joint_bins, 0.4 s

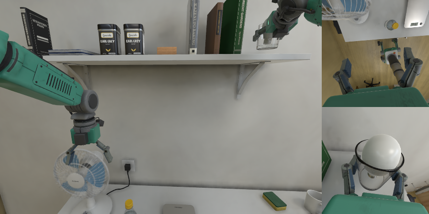R joints 132 34 82 48 62 61 37, 732 -503 876, 90 -37 -24, -39 -92 0, 75. L joints 140 -4 10 78 -4 -61 11, 590 198 429, 0 0 -100, 0 -100 0, 116. Torso joints 404. Base. Camera 139 -11 729, 97 -8 -23, -8 -100 0

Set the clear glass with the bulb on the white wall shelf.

127 135 126 142 124 129 137 146 128 128 128 128 128 128 128 255 128 128 128 128
